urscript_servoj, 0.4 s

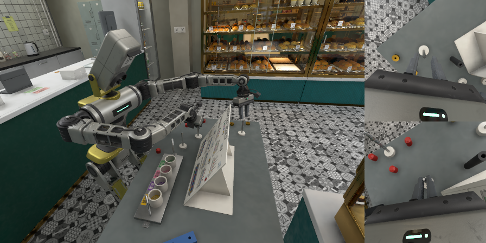R joints 83 -17 -89 69 -94 53 -6, 370 294 936, 0 61 -79, 100 0 0, 9. L joints 96 44 -92 38 -83 86 -36, 596 443 982, 17 -10 -98, -50 -86 0, 32. Torso joints 383. Base. Camera 783 -521 1529, -46 72 -52, 86 51 -6
servoj([1.4436, -0.2892, -1.5494, 1.2026, -1.6429, 0.9286, -0.1012]) # right
rq_move(235) # right
servoj([1.6799, 0.7664, -1.6037, 0.6643, -1.4405, 1.4944, -0.6305]) # left
rq_move(182) # left
set_torso([0.383])
set_base([0.000, 0.000, 0.0000])

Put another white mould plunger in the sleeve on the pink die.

servoj([1.4625, -0.2729, -1.5359, 1.2291, -1.6352, 0.9435, -0.0891]) # right
rq_move(255) # right
servoj([1.6802, 0.7667, -1.6038, 0.6657, -1.4408, 1.4945, -0.6295]) # left
set_base([0.000, 0.000, -0.0002])
